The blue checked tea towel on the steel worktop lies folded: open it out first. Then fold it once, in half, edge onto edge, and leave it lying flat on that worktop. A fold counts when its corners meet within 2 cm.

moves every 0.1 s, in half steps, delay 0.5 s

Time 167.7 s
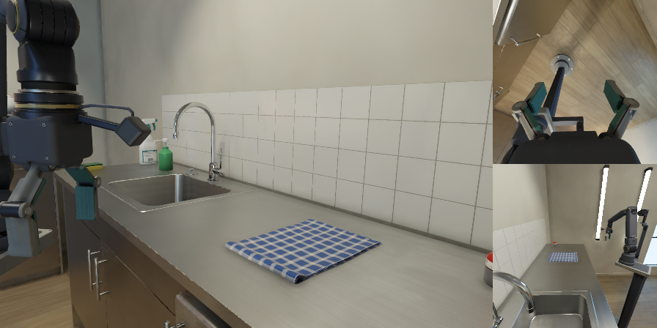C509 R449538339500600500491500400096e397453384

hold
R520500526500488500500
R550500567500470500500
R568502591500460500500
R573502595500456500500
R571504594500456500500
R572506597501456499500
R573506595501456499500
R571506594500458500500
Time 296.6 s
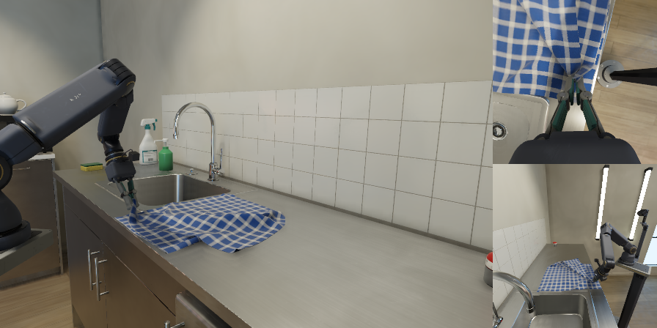C509 R416575490538588472442500419003e424486449

R500500500500500500532
hold
hold
hold
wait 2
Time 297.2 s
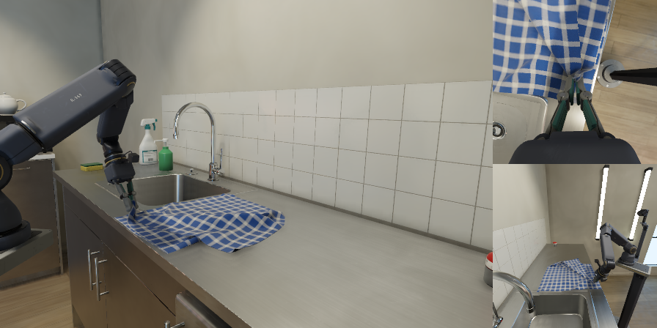C509 R416575490538588473442500419003e424486449

hold
hold
hold
hold
R496474507505500507507
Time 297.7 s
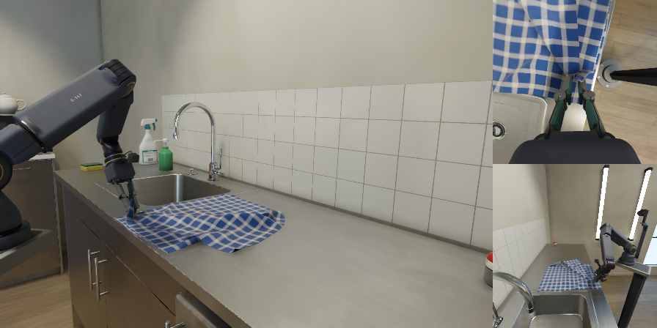C509 R416575490538588473442500419014e424486449

R488428516512500519500
R503406503525504526500e521440411
R534416471537512525500e531432367
R562436446539520519500e523436346
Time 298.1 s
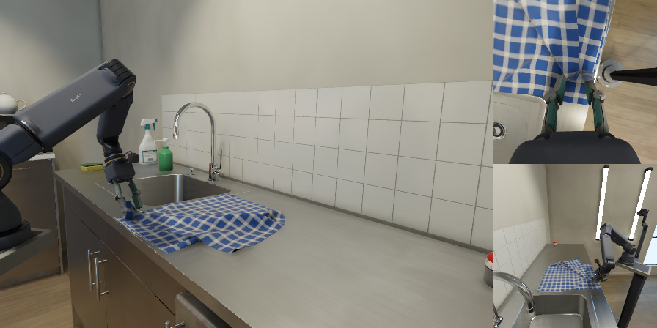C509 R416575490538588473442500419035e424486449

R576454434535528515500e510450348
R583468426533530514500e501468356
R587478425532530512500e498484361
R588486426530532514500e500504368
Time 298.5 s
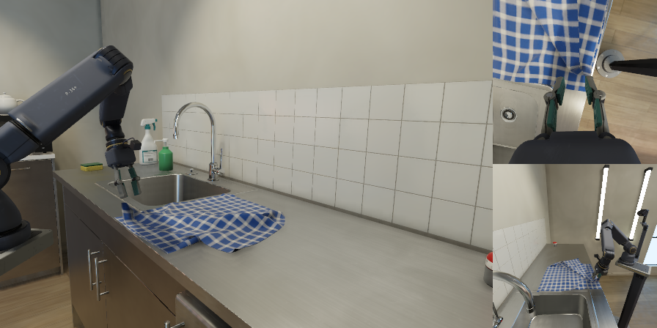C509 R415563491527595482441502419038e426478438

R588492426531530517500e507524369
R590500425535528518500e511546368
R591508426539528519500e511564368
R590514427541528518500e512584373
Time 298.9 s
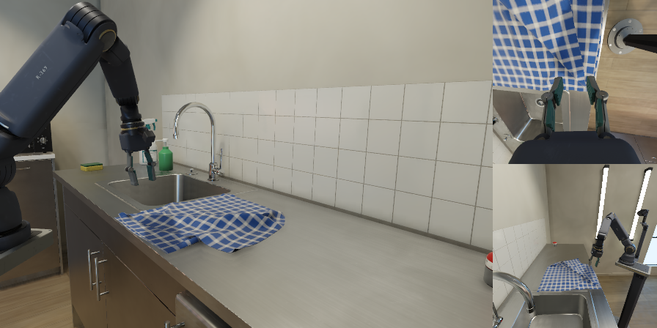C509 R431551477513599507426514434042e429467405

R591518429541526518500
R590522430541524518500
R588528432539522519500e503620413
R587536433536520519500e504624433
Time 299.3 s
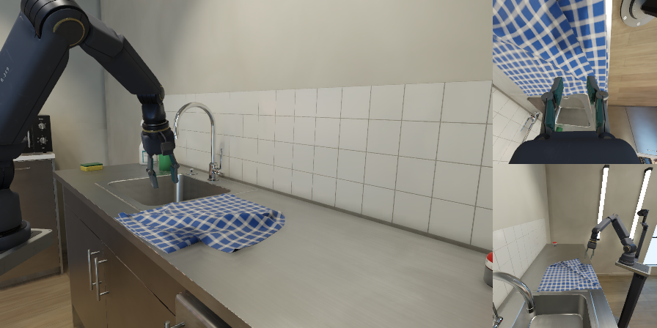C509 R450549461504595530411518457042e431472375

R583546438532518518500e503618455
R574554445525516514500e503604473
R561554456520512510500
R541542472513508506500
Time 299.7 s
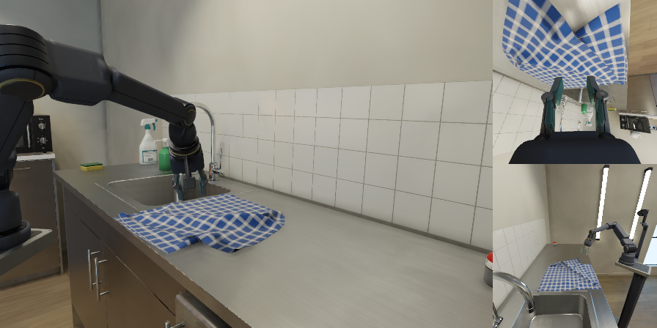C509 R470553445500581559403514481042e433494349

R517518491
hold
R500500500
hold
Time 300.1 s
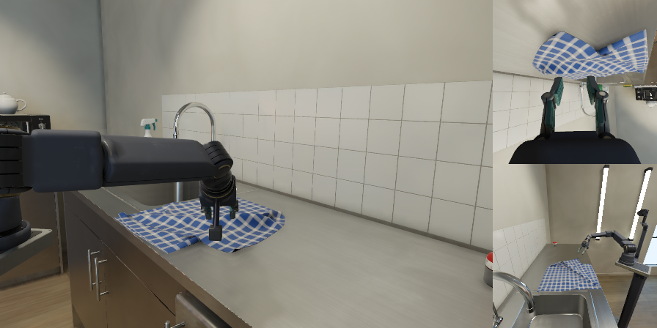C509 R489562431499563577400503497042e434520338

R501508514500496500500
R502520540500490500500
R504534549500486500500
R504546541500488500500e532534534
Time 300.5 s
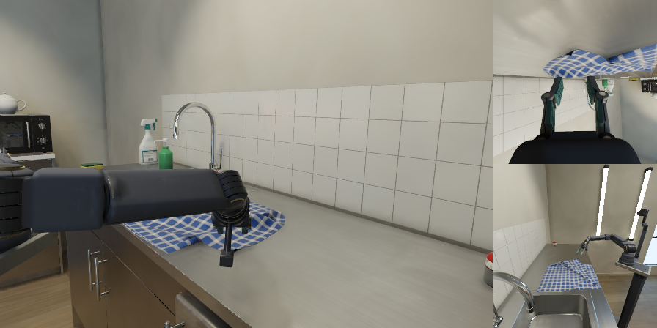C509 R494568428500559581400500500042e434528337

R503546524500492500500e518536522
R502538510e508526510
R500526503
R500514500
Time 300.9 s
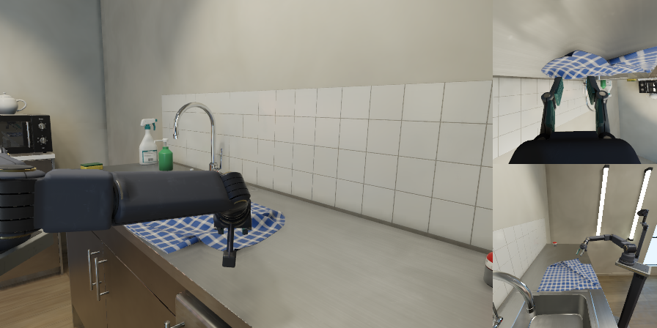C509 R494570432497559581400500497042e437529340

R500506500
hold
R499502499500500500490
R499502499500500500490
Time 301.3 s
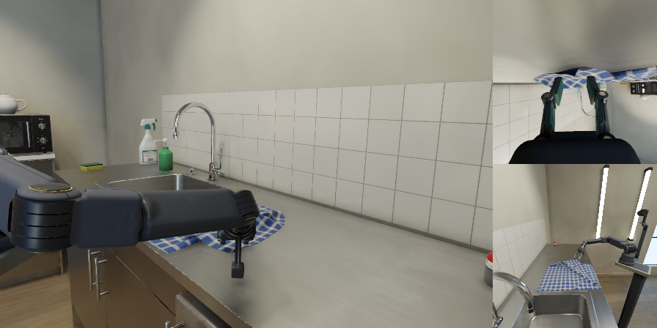C509 R495580438492559581401500490042e442536345

R500502500500500500490
hold
hold
R500502500497500500490
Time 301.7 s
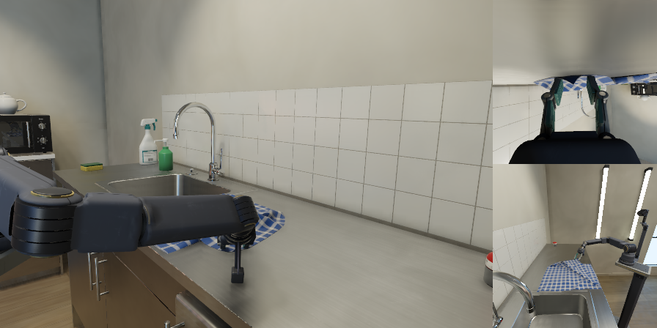C509 R495581438492559581400500490042e442537345

R500502500497500500490
R500504500500500500490
R500504500500500500490
R499504499500500500490
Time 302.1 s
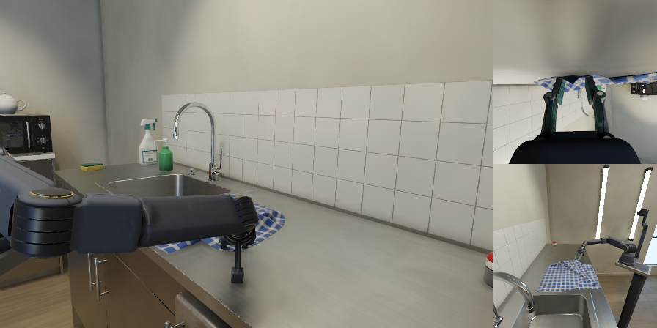C509 R495581438492558581400500490033e442537345

R499504499500500500492
hold
R500502500499500499495
hold
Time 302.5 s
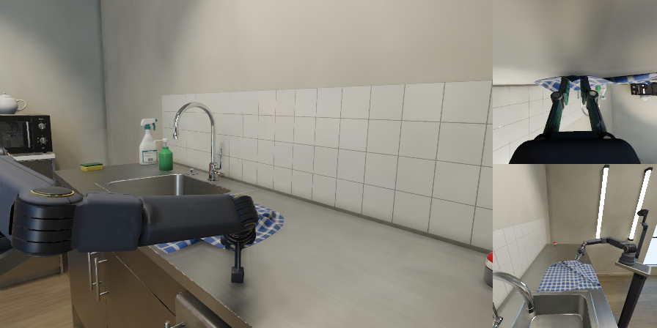C509 R495581438492558581400500490018e442536345

hold
hold
hold
R500502500
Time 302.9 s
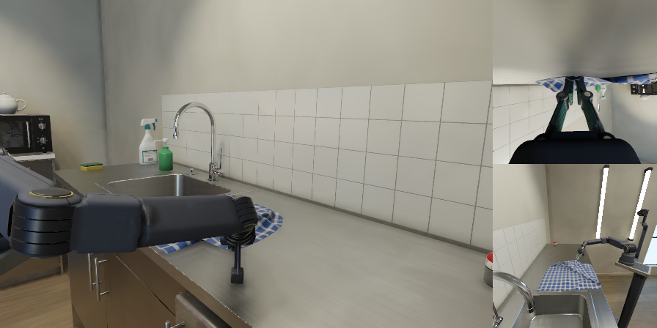C509 R495581438492558581400500490005e442537345

R500498500
R499476507
R498454514
R498464511
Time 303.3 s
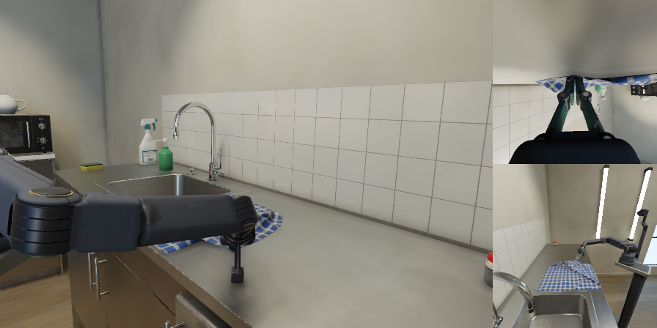C509 R495581438492559581400500490002e442536345

hold
R500498500501500501500
hold
hold
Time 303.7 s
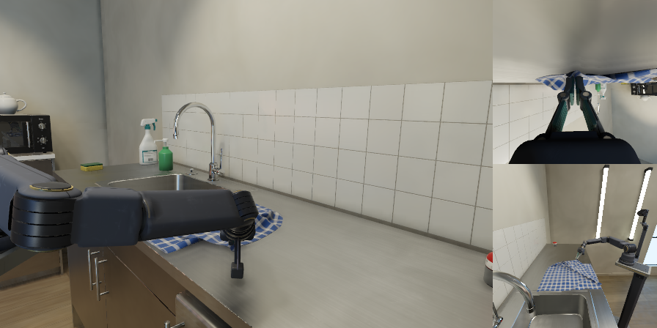C509 R495578439492559581400500490002e442535345

R498488509487500496500e506472508
R496470523468500490500
R493460532457498485500
R492456536454498485500
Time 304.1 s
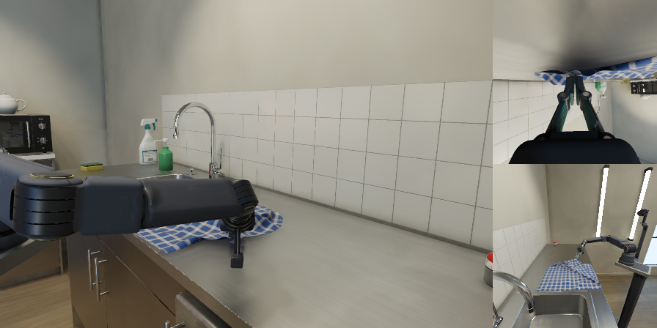C509 R495575440492559581400500490002e443532346

R488450546457498485500
R486442557457498485500e505392599
R482440565458500487500e501408609
R480440573463500488500e496424612
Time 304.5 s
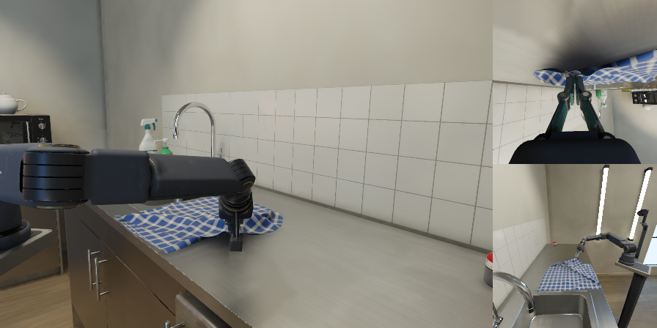C509 R494570443495571570401503490002e444523348

R477444579465498488500e492442619
R477450582464498486500e491460624
R476460583461498486500e490478634
R475466588460498485500e486494647
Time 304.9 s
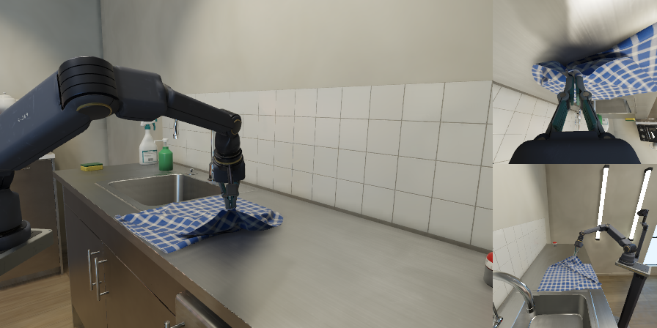C509 R491559454503591542402510486002e447496367

R476472592460498485500e480514654
R475476596460498485500e470536662
R474484595468498488500e463550652
R477492595480498490500e455562637
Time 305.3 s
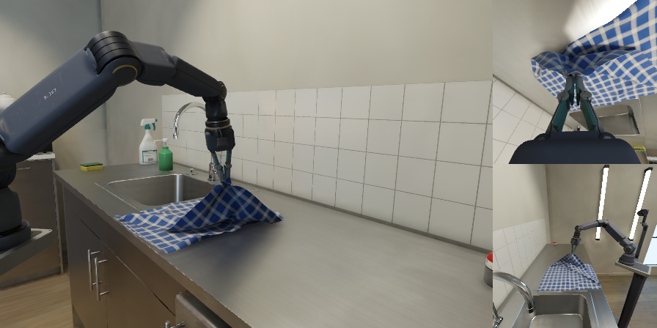C509 R487548469511598519403515482002e445483393

R482502594494496489500
R484512599512494484500
R490522604524492479500
R496530604531492477500
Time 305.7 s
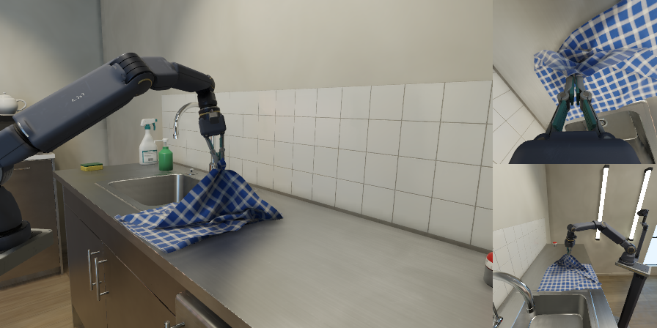C509 R481541492522596485405518476002e441486427

R501538600533490478500
R505548599533490478500
R509556592532492480500
R511566583530490481500
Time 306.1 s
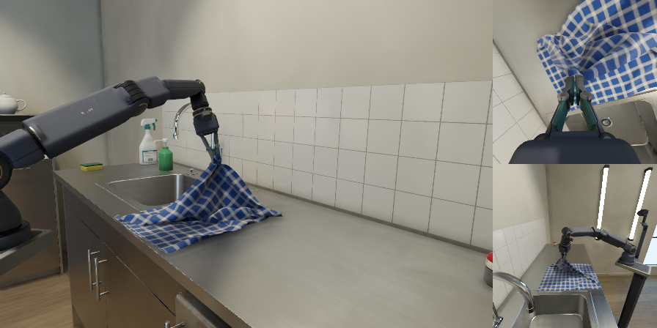C509 R477542513533593485408528473002e431498452

R512574573529490483500e508546512
R510580563526492486500
R510576549521492489500
R507564534515494492500
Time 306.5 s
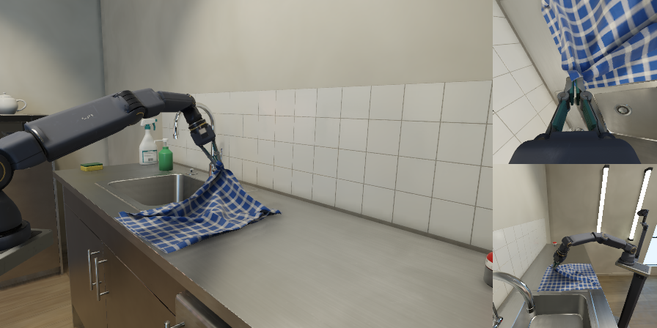C509 R477551534548588508415548477002e426503459

R504546520510496495500
R500522508
R500506503
hold
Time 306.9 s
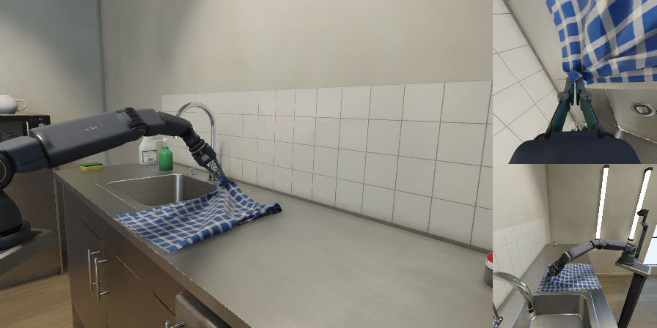C509 R479567549557578526423562483002e426514463

hold
hold
hold
R500474497500500503500
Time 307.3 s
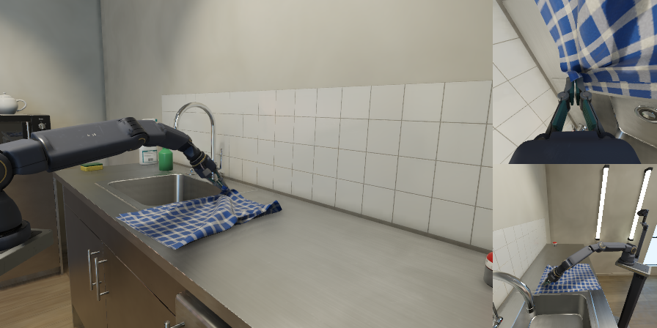C509 R480575553559575531426565484002e426520464

R498446493500500506500
R497436492500500508500
R494444495500498508500
R489464506506496508500
R484490518510496509500
R484524521509498505500
